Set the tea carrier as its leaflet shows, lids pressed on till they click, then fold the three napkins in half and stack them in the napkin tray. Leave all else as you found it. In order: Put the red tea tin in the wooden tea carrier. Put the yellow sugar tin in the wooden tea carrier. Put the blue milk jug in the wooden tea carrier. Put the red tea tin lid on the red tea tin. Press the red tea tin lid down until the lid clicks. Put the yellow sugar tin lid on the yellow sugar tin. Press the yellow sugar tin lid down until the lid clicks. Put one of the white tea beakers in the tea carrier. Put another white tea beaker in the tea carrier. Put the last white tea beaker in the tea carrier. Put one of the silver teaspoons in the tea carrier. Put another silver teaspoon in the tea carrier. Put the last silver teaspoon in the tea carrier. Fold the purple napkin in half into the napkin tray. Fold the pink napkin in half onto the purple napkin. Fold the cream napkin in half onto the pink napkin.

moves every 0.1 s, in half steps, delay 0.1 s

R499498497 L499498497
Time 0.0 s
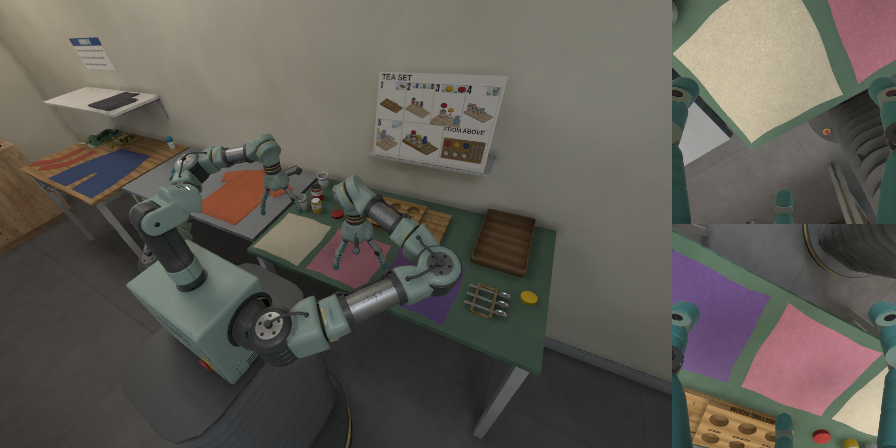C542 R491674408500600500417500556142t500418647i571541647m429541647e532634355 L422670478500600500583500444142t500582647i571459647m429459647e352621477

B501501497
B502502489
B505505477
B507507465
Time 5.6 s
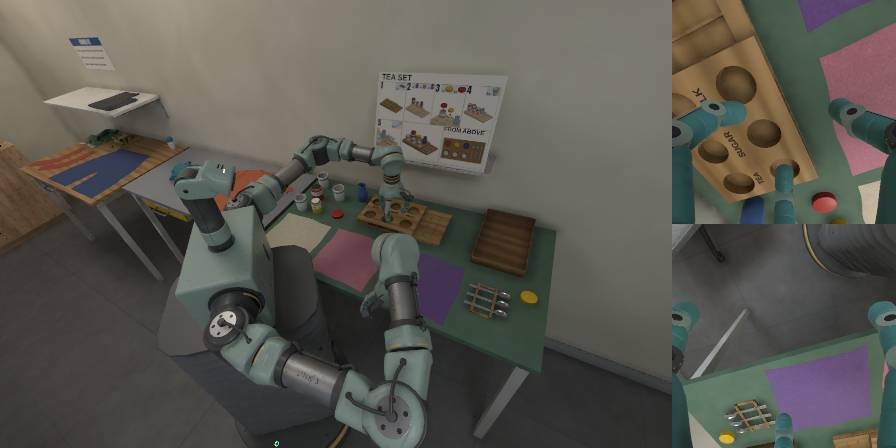C542 R510674354500600500481500598142t500418647i571541647m429541647e501634287 L526694479500600500459500409068t500546646i534481645m466480645e459632505

L508518523500514500500t500498500i501499501m499499501
L509520521500514500500t500493499i490506498m510506498
L507528516500512500500t500497500i499500500m501500500
L505538510t500492499i492505498m508505498
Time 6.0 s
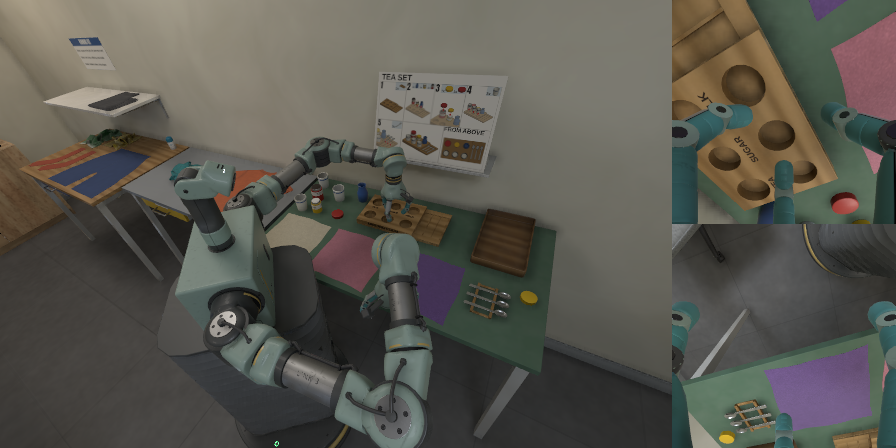C542 R510674354500600500481500598142t500418647i571541647m429541647e501634287 L527697483499600500451500413058t500541646i531482646m469482646e460633505

L500542504501504498500t500500501i504497501m495497501
L499538502i504498501m496498501
L498524499
hold
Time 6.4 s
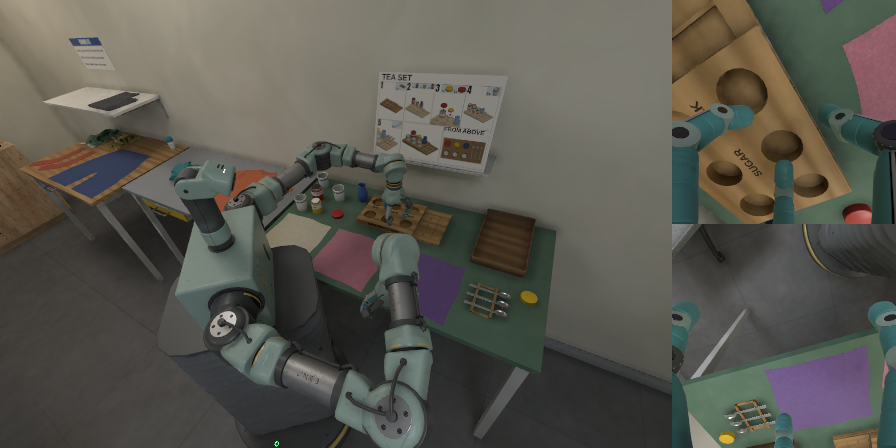C542 R510674354500600500481500598142t500418647i571541647m429541647e501634287 L528705484500600500449500414061t500540647i533481646m467481646e461637505

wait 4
L496496499
L496494499
hold
hold
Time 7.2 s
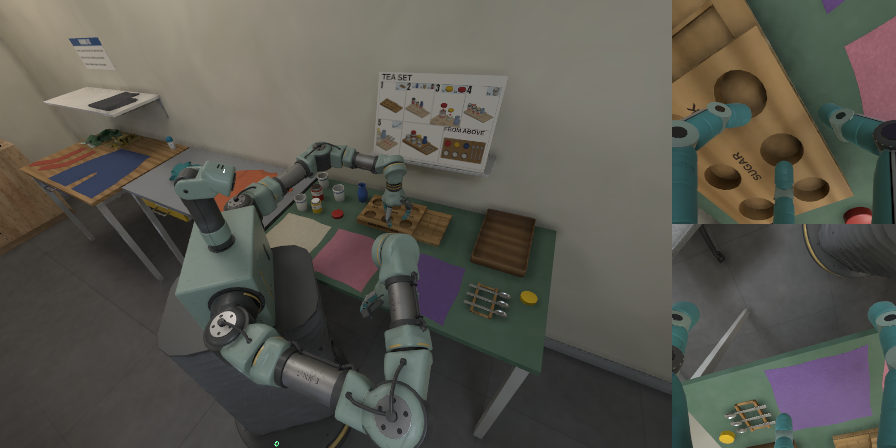C542 R510674354500600500481500598142t500418647i571541647m429541647e501634287 L528705484500600500449500414063t500540647i534480647m466480647e461638505

hold
L496514499t500499500
L496530499t500498500i498501500m502501500
L496546499i499500500m501500500
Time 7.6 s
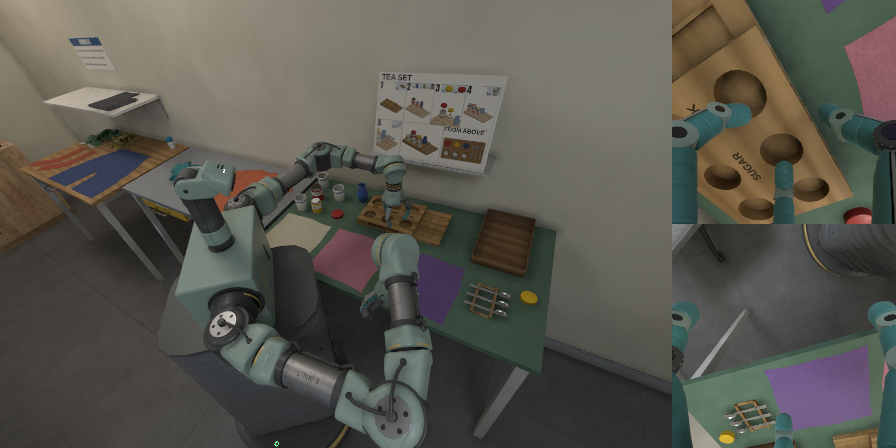C542 R510674354500600500481500598142t500418647i571541647m429541647e501634287 L528706484500600500449500414063t500540647i534480647m466480647e461638505

L498548499i499501500m501501500
L498544499
L498534499
hold
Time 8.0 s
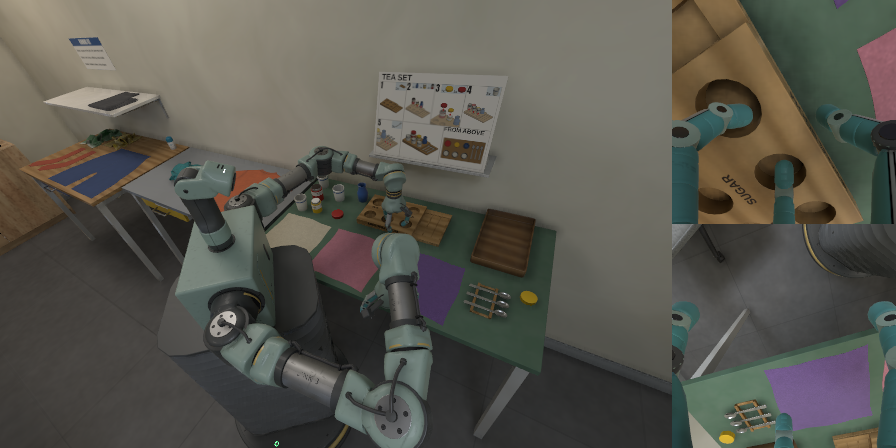C542 R510674354500600500481500598142t500418647i571541647m429541647e501634287 L528715484500600500449500414060t500538647i533481647m467481647e461643505

L498506499
hold
hold
Lt500491500i492504500m508504500
Lt500487500i489506500m511506500
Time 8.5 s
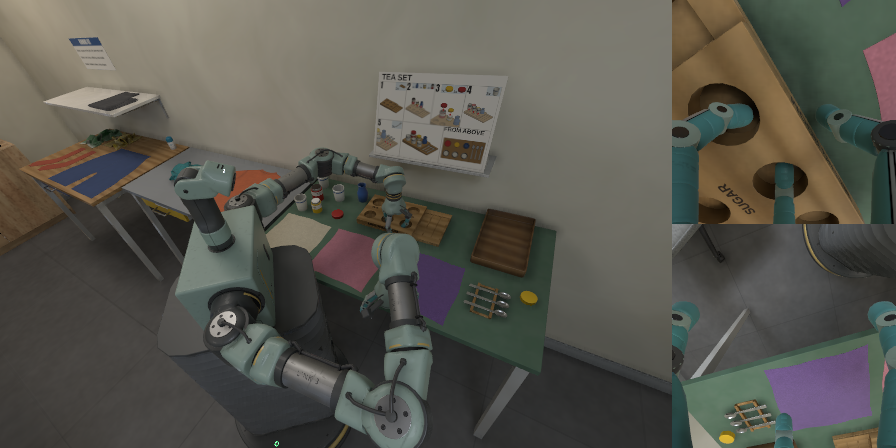C542 R510674354500600500481500598142t500418647i571541647m429541647e501634287 L528716484500600500449500414060t500538647i533481647m467481647e461644505

L496498499t500497499i497501499m503501499
Lt500492498i490505497m510505497
Lt500498499i498501499m502501499
Lt500491498i491505498m509505498
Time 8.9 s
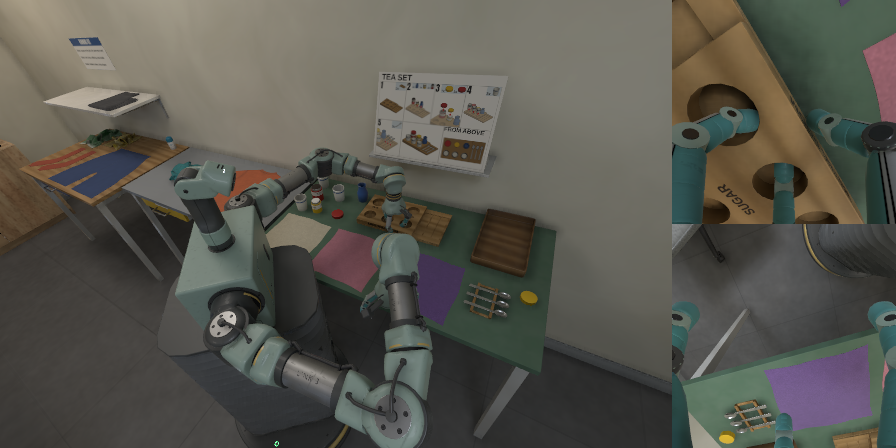C542 R510674354500600500481500598142t500418647i571541647m429541647e501634287 L528717484500600500449500414042t500529646i525485646m475485646e461644505

Lt500487495i486508494m513508494
Lt500484494i482510492m517510492
hold
L499496502m515507493
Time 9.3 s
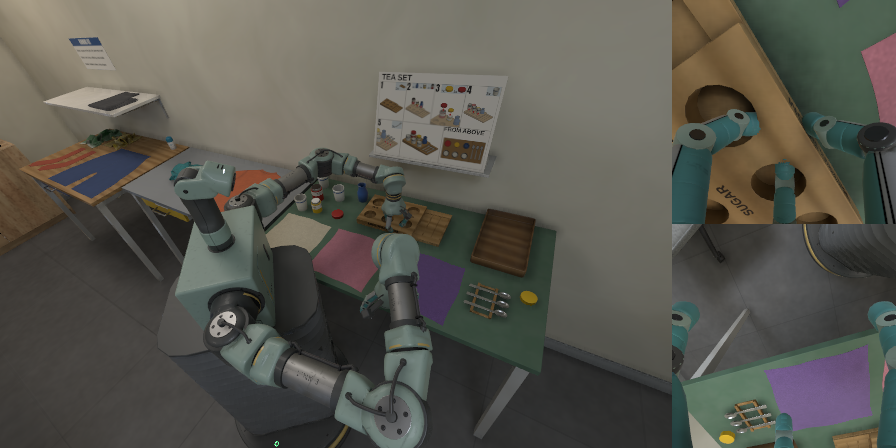C542 R510674354500600500481500598142t500418647i571541647m429541647e501634287 L528717484500600500449500414030t500525646i520489645m480490644e461644505

hold
L499496502500500500500
Li485507493
Lt500487495m514506494
hold
L498496499
L496496499
L495496496t500488495i486506493m513505494
L495496496t500491496i489504495m510504496
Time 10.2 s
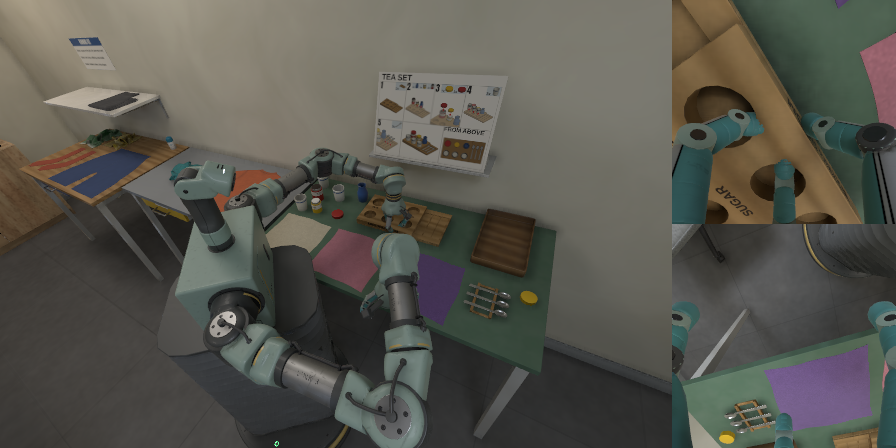C542 R510674354500600500481500598142t500418647i571541647m429541647e501634287 L527717483500600500449500414030t500524646i520489645m481489644e461644505

L495496496t500494498i492502497m507502498
Li491503497
Li490504496m508504497
hold
Lt500495498i491504496m507504497
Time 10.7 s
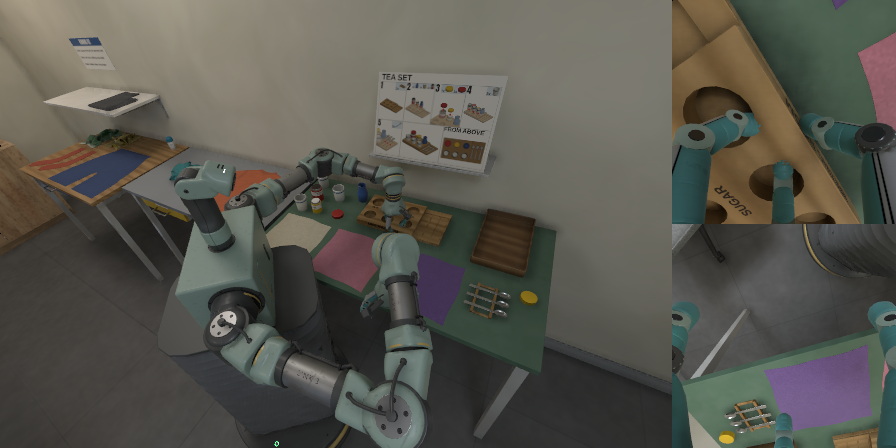C542 R510674354500600500481500598142t500418647i571541647m429541647e501634287 L527717483500600500449500414031t500523645i521488645m480488645e461644505

Lt500496498i492504497
L497496497i492503497m506503497
L496496494t500497499m506503498
L494498493t500495498i490504496m508504497
L494498493t500493497i487507494m512507494
L494498493t500492497i485508493m514509493
Lt500493497
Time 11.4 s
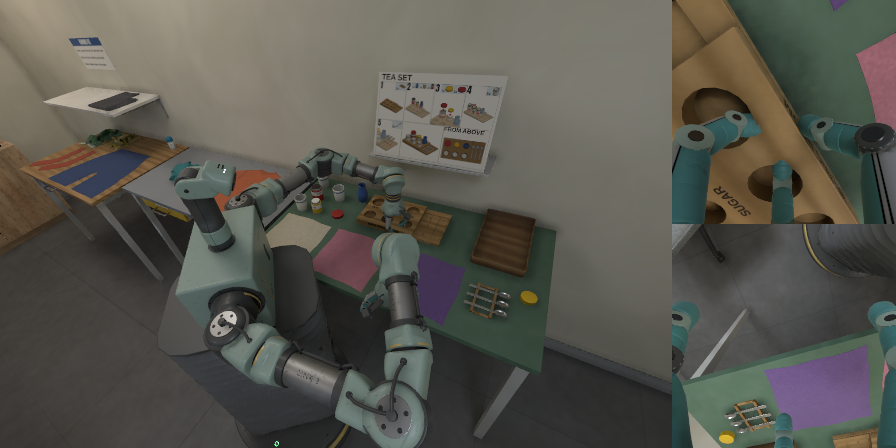C542 R510674354500600500481500598142t500418647i571541647m429541647e501634287 L527717483500600500449500414031t500521645i520486645m480487645e461644505

Lt500494498m513508494
Li486508494m512508494
Lt500495498
Li487507494m511507495
Lt500497499i491505496m508505497
L497496497t500499500i497502499m503502499
L497496501t500501500i501500500m499500500
L501498503t500501500m499500500
L502498505
Lt500501500i500499500m499500500
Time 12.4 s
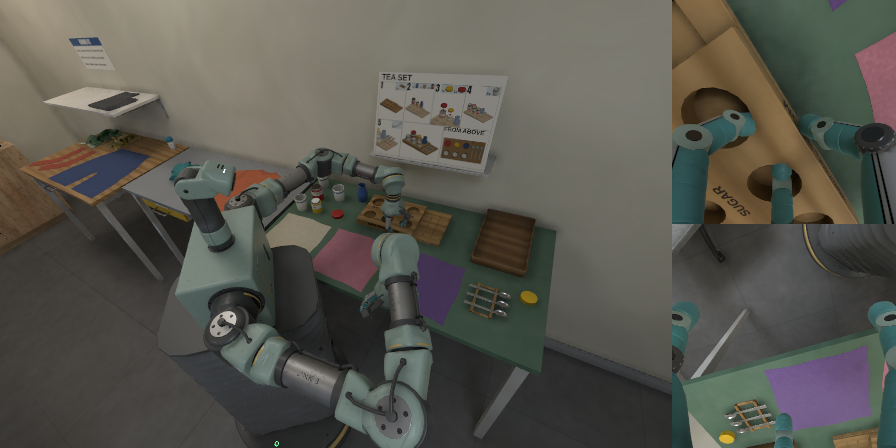C542 R510674354500600500481500598142t500418647i571541647m429541647e501634287 L527716483500600500449500414034t500523645i522486646m479486645e461644505

Lt500502500i502498500m498498500
L499498502
Lt500501499m499499500
Li499500500m501500500
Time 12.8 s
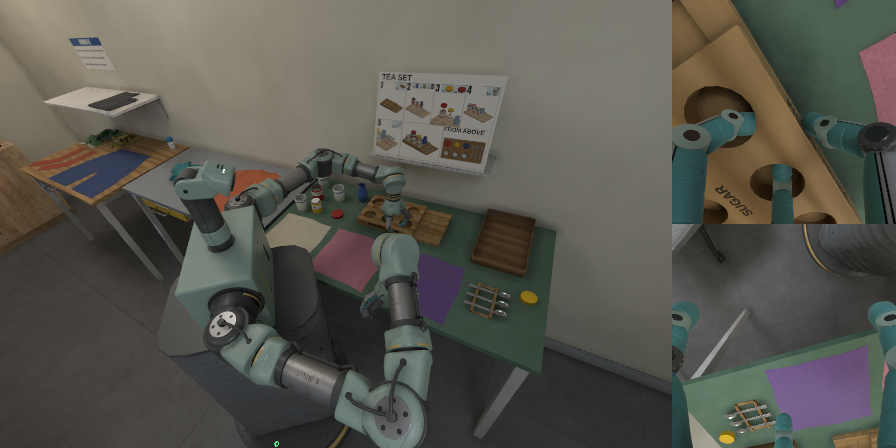C542 R510674354500600500481500598142t500418647i571541647m429541647e501634287 L527717483500600500449500414038t500525645i523484646m477485645e461644505

Lt500504499i502499500m498499500
Lt500507501i503499501m496499501
Li504499501m495499501
L498496499i503500501
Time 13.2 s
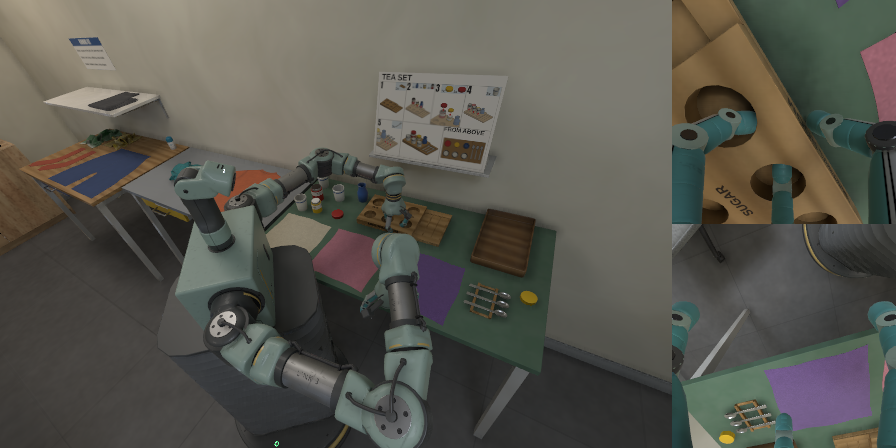C542 R510674354500600500481500598142t500418647i571541647m429541647e501634287 L527717484500600500449500414045t500531645i526483646m475484646e461644505

Lt500504501i505499500m495498500
hold
Lm497499500
hold
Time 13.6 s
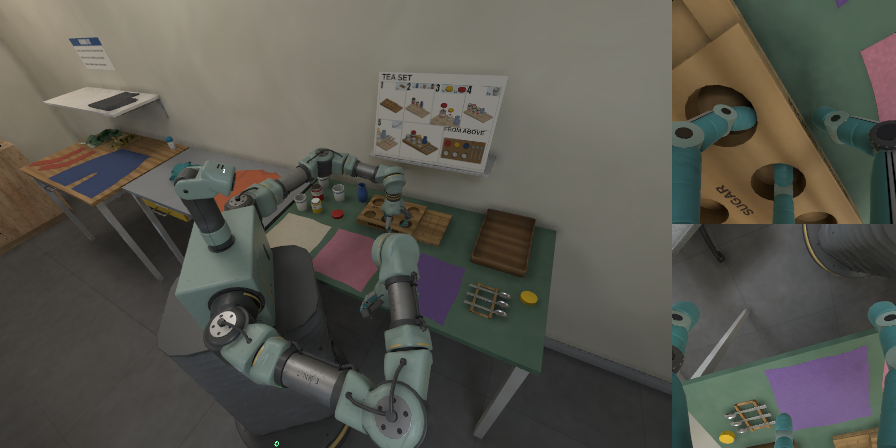C542 R510674354500600500481500598142t500418647i571541647m429541647e501634287 L527716484500600500449500414055t500536646i531482646m470482646e461644505

hold
L497498501
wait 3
L498480499t500501500
L498464499i501499500m499499500
L497448501
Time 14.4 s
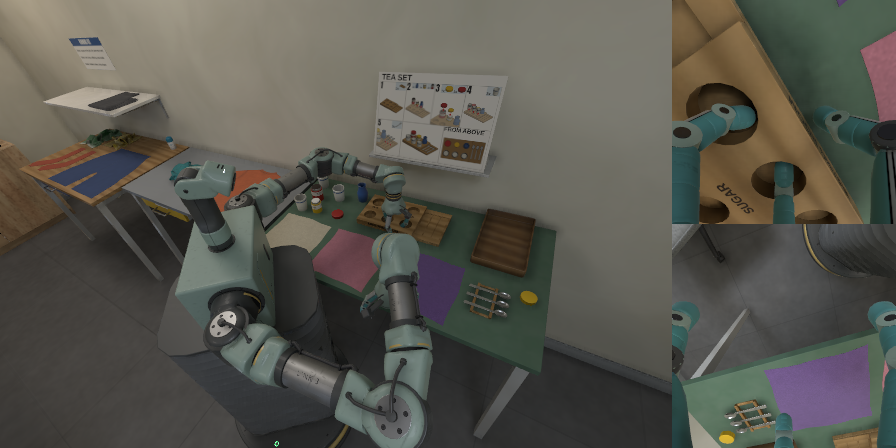C542 R510674354500600500481500598142t500418647i571541647m429541647e501634287 L527715484500600500449500414056t500536646i531482646m469482646e461644505

L492446503t500501500i501499500m498499500
L482448512
L470450521t500501500i501499500
L455450534t500501500
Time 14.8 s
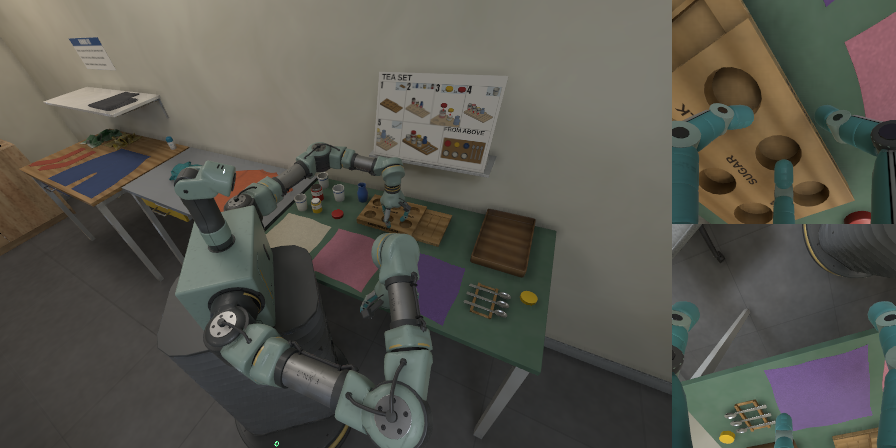C542 R510674354500600500481500598142t500418647i571541647m429541647e501634287 L526707485500600500449500414059t500537646i532481646m468481646e460639506

L440450543t500502500i502499500m499499500
L431450550
L428450551m499499500
L428452551500498500500
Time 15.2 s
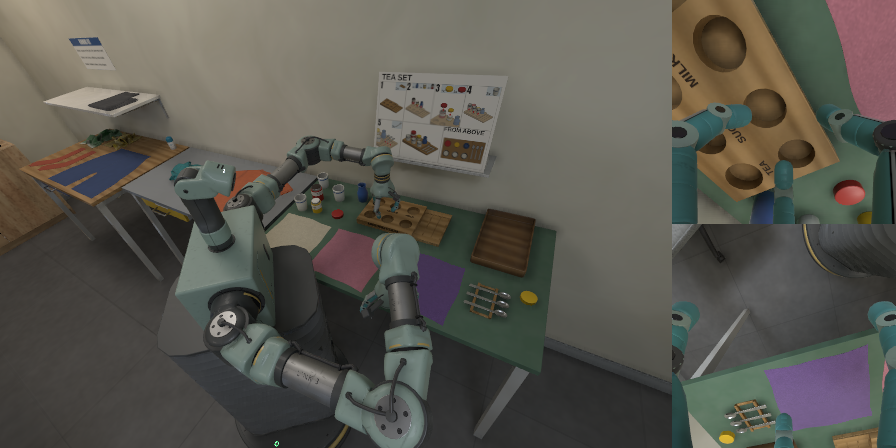C542 R510674354500600500481500598142t500418647i571541647m429541647e501634287 L516699493500600500449500414062t500539646i534480646m467480646e450635512

L430456552500494500500t500501500i501500500m499500500
L429468554501484498500
L429480556504476495500
L427490555504470495500
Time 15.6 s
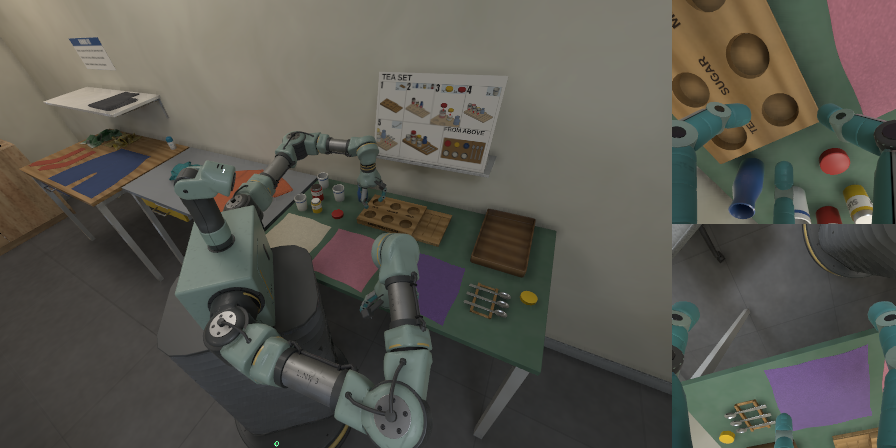C542 R510674354500600500481500598142t500418647i571541647m429541647e501634287 L505692502501600500453501411063t500540646i534480646m466480646e437632519

L429494556505466493500t500501500i501499500m499499500
L429496556505464493500
L429496556505464493500
L429494556505464493500
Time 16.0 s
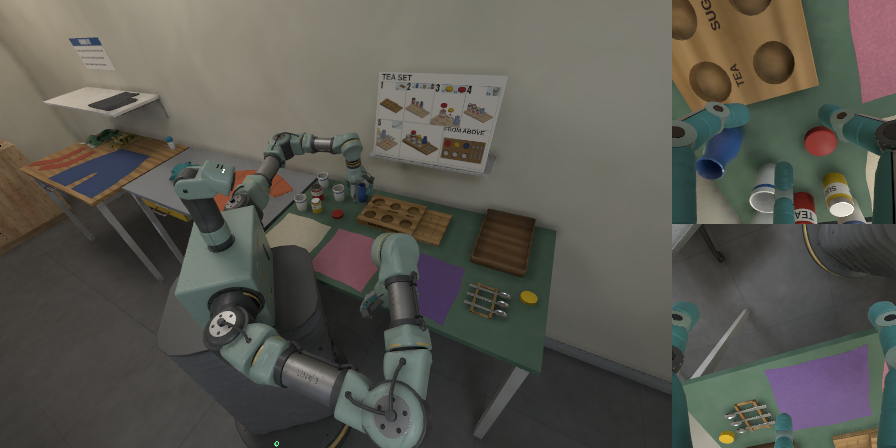C542 R510674354500600500481500598142t500418647i571541647m429541647e501634287 L492692512505600504472505404065t500540646i535480646m465480646e422634525

L429496556505466493500m499500500
L429496554505464493500
L429496554505464493500t500501500i501500500
L429494554505464493500
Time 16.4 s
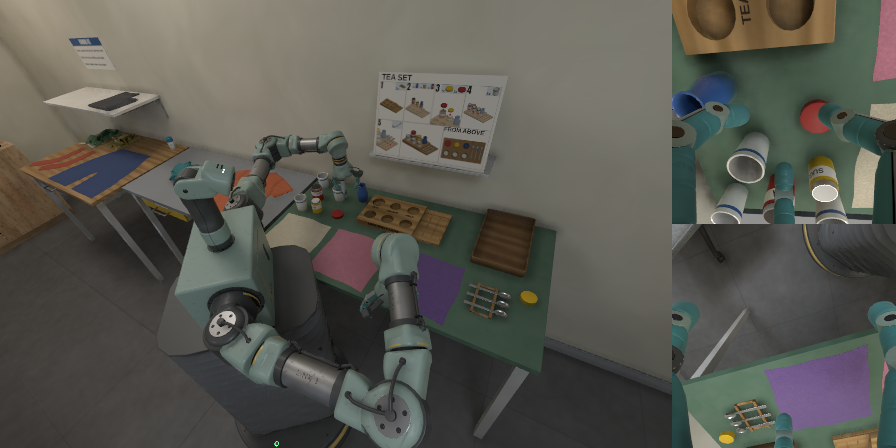C542 R510674354500600500481500598142t500418647i571541647m429541647e501634287 L481691522508599508493508401065t500541646i535480646m465480646e408637527

L429494556505466493500
L429496556505466493500
L429496554505464493500t500501500i501499500m499499500
L431496555505464493500
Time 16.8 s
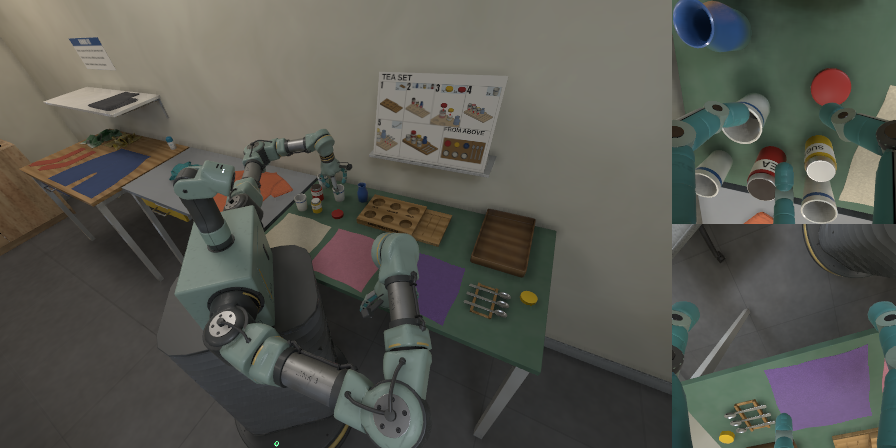C542 R510674354500600500481500598142t500418647i571541647m429541647e501634287 L469691532510599512515510402066t500541646i536480646m465480646e394641528

L429494554505464493500
L429494556505466493500
L429494556507466494500t500501500m499499500
L431496555507464494500
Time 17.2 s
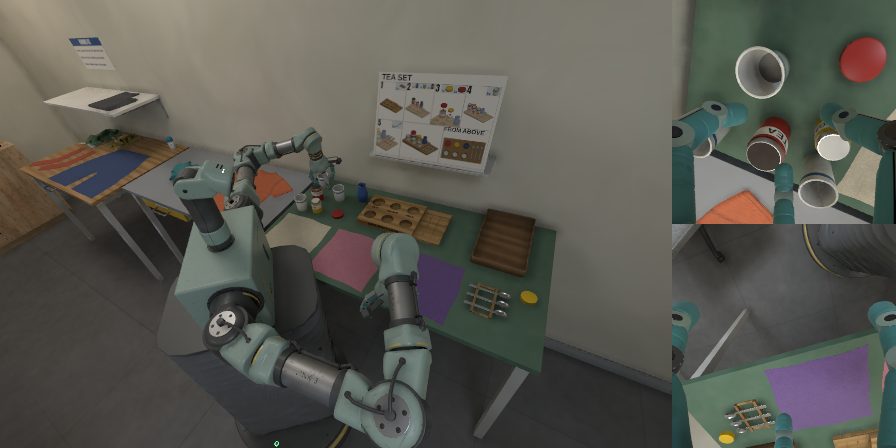C542 R510674354500600500481500598142t500418647i571541647m429541647e501634287 L457691542511598517535512407068t500542646i536479646m464479646e382645526

L435496552505466493500
L443504542505472493500
L455512532504478495500
L470526521503486497500e480516492
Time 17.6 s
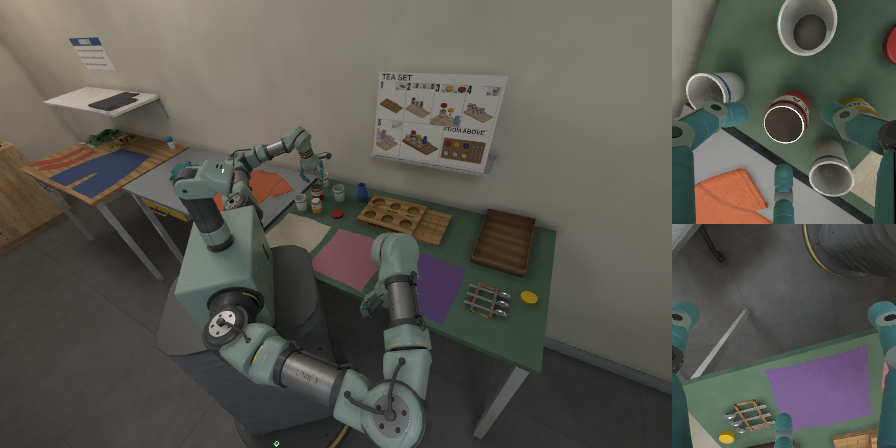C542 R510674354500600500481500598142t500418647i571541647m429541647e501634287 L446691551512597522553512416069t500543646i536479646m463478646e373649524

L485536511e489514496
L492542503e497516497
L496544499500498500500
L499542497
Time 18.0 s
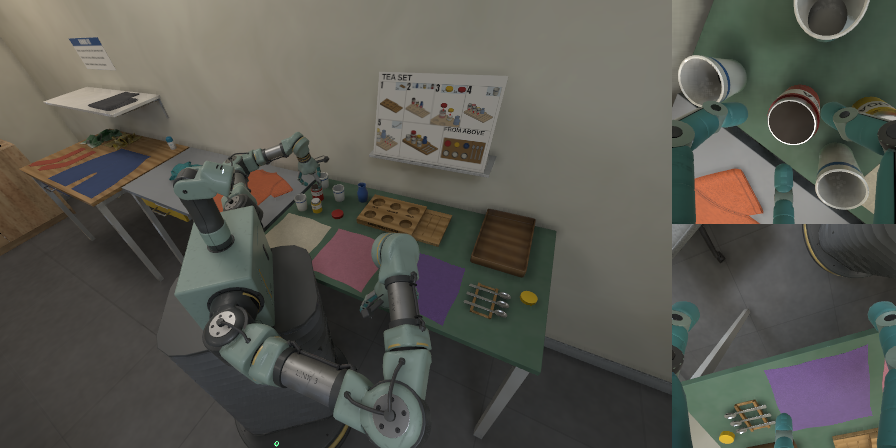C542 R510674354500600500481500598142t500418647i571541647m429541647e501634287 L443698553511597523557513419069t500543646i536479646m463478646e369651522

L499542497
L499538497
L498536499
L499534497
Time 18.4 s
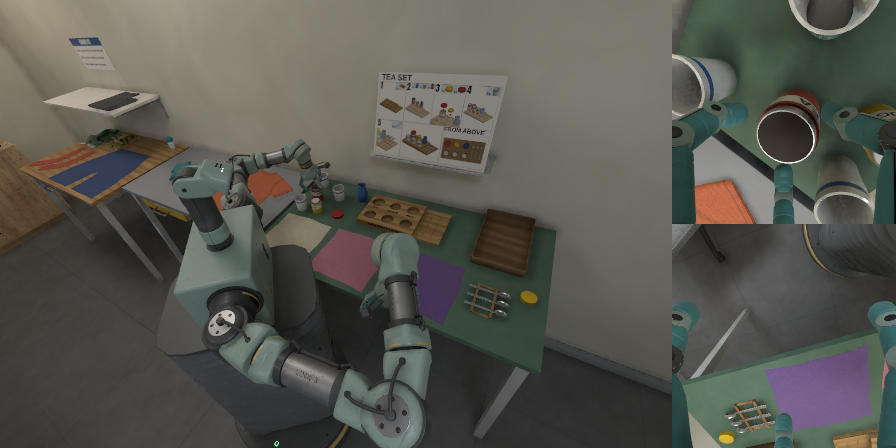C542 R510674354500600500481500598142t500418647i571541647m429541647e501633287 L444705553511597523557513419069t500543646i536479646m463478646e369653522

L499528497
L497518497
hold
hold
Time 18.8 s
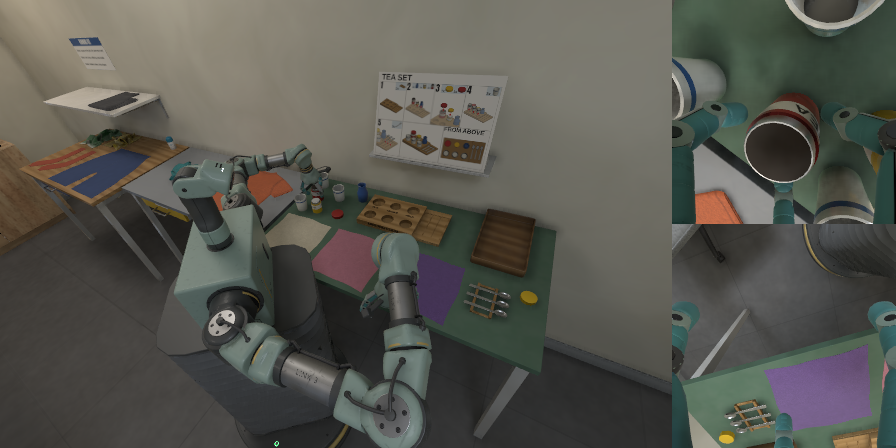C542 R510674354500600500481500598142t500418647i571541647m429541647e501633287 L443710553511597523557513419069t500543646i536479646m463478646e369653522

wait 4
L501494498
hold
hold
hold
